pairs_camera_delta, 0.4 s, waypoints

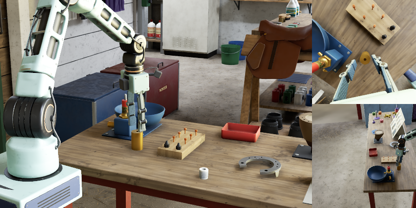R -66 64 1797, 3 94 33, 50 27 -82, 58. Base. Camera 1470, 1 -96 -27

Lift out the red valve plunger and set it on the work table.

position x=-28 y=-73 z=+32 rotation rx=+15.8 ry=-11.7 rz=-19.6 grip=-4 | base forward=+0 left=+0 turn_left=+0.0
